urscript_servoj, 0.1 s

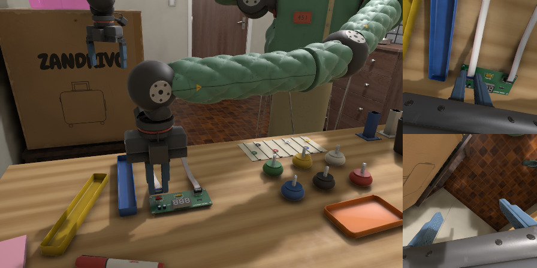R joints 12 111 -28 116 102 -68 17, 536 -664 1029, 0 0 -100, 1 100 0, 110. L joints 74 -16 -68 33 59 -90 79, 947 -281 879, 0 0 -100, -55 83 0, 16. Torso joints 694. Camera 1380 -53 1216, -87 -28 -41, -31 95 2
servoj([0.2136, 1.9307, -0.4812, 2.0294, 1.7807, -1.1911, 0.3024]) # right
rq_move(0) # right
servoj([1.2870, -0.2765, -1.1900, 0.5759, 1.0383, -1.5637, 1.3815]) # left
rq_move(218) # left
set_torso([0.694])

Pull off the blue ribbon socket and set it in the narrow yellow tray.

servoj([0.2108, 1.9278, -0.4791, 2.0266, 1.7793, -1.1924, 0.3017]) # right
servoj([1.3015, -0.2776, -1.1803, 0.5806, 1.0399, -1.5835, 1.3836]) # left
rq_move(255) # left
